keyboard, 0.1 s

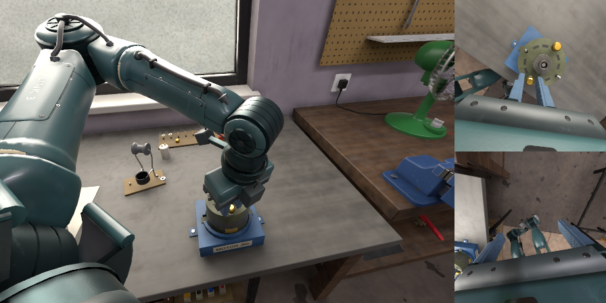R 395 241 37, 0 100 1, 57 0 -82, 110. L 8 336 257, -12 98 17, 81 0 59, 24. Base. Camera 474, 0 61 79, 100 0 0

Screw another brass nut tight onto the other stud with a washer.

L> q12 l1 z5
